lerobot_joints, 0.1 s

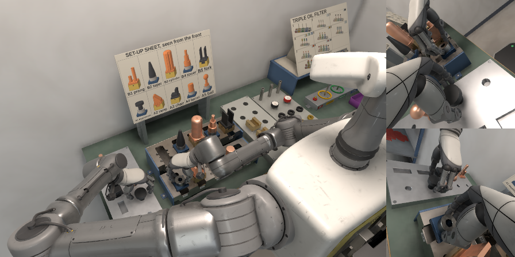R joints 45 15 -77 109 16 -76 60, 477 151 67, -2 2 -100, 77 63 0, 31, tips 15 26 134, 26 74 135, 7 73 135, -11 46 60. L joints 43 70 -66 106 107 -47 -63, 517 303 36, 0 0 -100, 1 100 0, 55, tips 13 -15 134, 25 -87 136, 6 -87 136, -11 -43 71. Torso joints 867. Base. Camera -81 415 975, 61 -35 -71, -50 -86 0
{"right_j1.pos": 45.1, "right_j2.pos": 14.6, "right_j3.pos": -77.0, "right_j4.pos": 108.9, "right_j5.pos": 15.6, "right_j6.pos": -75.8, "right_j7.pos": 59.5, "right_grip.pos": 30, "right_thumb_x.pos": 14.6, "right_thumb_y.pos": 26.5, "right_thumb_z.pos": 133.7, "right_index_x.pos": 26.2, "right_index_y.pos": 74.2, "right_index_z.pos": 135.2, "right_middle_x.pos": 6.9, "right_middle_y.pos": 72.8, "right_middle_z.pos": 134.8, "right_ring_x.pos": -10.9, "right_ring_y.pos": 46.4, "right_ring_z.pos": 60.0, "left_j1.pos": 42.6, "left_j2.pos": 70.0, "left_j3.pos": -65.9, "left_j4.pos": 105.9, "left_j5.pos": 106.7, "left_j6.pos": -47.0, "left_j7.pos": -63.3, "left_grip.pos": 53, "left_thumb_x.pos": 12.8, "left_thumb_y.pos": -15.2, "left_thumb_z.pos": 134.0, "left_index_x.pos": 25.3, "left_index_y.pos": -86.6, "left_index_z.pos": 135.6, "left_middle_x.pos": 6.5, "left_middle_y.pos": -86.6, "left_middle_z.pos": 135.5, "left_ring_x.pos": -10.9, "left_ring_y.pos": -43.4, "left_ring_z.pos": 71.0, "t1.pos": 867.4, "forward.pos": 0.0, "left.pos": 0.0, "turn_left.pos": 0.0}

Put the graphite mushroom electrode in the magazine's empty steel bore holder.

{"right_j1.pos": 45.2, "right_j2.pos": 14.4, "right_j3.pos": -77.0, "right_j4.pos": 108.7, "right_j5.pos": 15.6, "right_j6.pos": -75.8, "right_j7.pos": 59.5, "right_grip.pos": 15, "right_thumb_x.pos": 16.6, "right_thumb_y.pos": 52.4, "right_thumb_z.pos": 125.8, "right_index_x.pos": 24.2, "right_index_y.pos": 60.2, "right_index_z.pos": 131.2, "right_middle_x.pos": 6.9, "right_middle_y.pos": 61.7, "right_middle_z.pos": 130.8, "right_ring_x.pos": -10.9, "right_ring_y.pos": 45.8, "right_ring_z.pos": 60.2, "left_j1.pos": 42.6, "left_j2.pos": 70.0, "left_j3.pos": -65.9, "left_j4.pos": 105.9, "left_j5.pos": 106.7, "left_j6.pos": -47.0, "left_j7.pos": -63.3, "left_grip.pos": 52, "left_thumb_x.pos": 12.5, "left_thumb_y.pos": -14.7, "left_thumb_z.pos": 133.9, "left_index_x.pos": 25.4, "left_index_y.pos": -85.6, "left_index_z.pos": 135.6, "left_middle_x.pos": 6.5, "left_middle_y.pos": -85.6, "left_middle_z.pos": 135.5, "left_ring_x.pos": -11.0, "left_ring_y.pos": -43.6, "left_ring_z.pos": 70.6, "t1.pos": 867.5, "forward.pos": -0.1, "left.pos": -0.1, "turn_left.pos": 0.0}
